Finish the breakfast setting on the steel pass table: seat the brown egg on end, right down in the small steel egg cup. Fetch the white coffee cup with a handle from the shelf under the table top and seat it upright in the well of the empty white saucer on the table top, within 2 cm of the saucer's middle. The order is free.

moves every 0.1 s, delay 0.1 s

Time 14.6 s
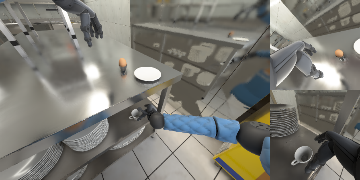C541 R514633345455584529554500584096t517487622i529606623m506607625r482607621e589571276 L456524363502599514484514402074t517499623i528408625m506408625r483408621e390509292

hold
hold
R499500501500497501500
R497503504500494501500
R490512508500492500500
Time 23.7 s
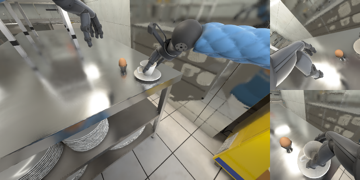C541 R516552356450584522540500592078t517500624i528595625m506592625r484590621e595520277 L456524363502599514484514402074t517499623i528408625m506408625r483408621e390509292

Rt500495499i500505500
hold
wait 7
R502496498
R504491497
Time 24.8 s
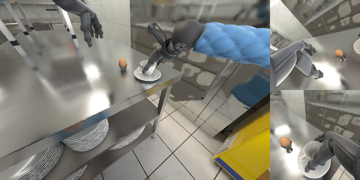C541 R516552356450584522540500592096t517490623i529602625m506604625r482604621e595519277 L456524363502599514484514402074t517499623i528408625m506408625r483408621e390509292

R508486495
R511481494
R515475493
R519467491
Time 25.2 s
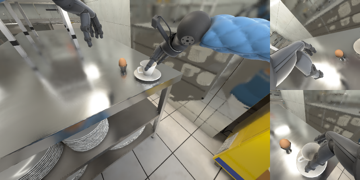C541 R519547354450584522540500592096t517490623i529602625m506604625r482604621e597518275 L456524363502599514484514402074t517499623i528408625m506408625r483408621e390509292

R522463490e512487487
R522462490e511485486
R519468491
R513477493
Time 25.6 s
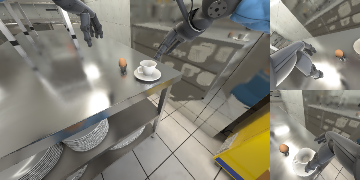C541 R528532350450584522540500592096t517490623i529602625m506604625r482604621e602511269 L456524363502599514484514402074t517499623i528408625m506408625r483408621e390509292

R508486496
hold
hold
hold
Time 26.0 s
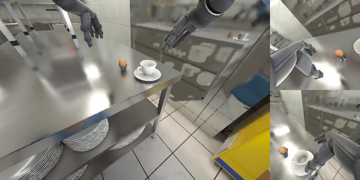C541 R532525349450584522540500592096t517490623i529602625m506604625r482604621e604509266 L456524363502599514484514402074t517499623i528408625m506408625r483408621e390509292

hold
hold
R500499498
hold
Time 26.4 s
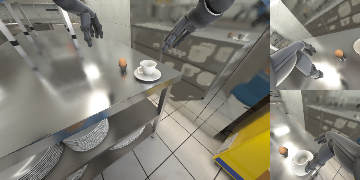C541 R532526349450584522540500592096t517490623i529602625m506604625r482604621e604509266 L456524363502599514484514402074t517499623i528408625m506408625r483408621e390509292

hold
hold
hold
hold
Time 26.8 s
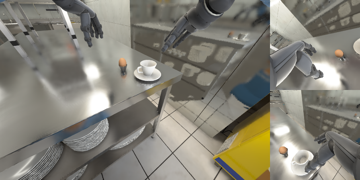C541 R532526349450584522540500592096t517490623i529602625m506604625r482604621e604509266 L456524363502599514484514402074t517499623i528408625m506408625r483408621e390509292

done
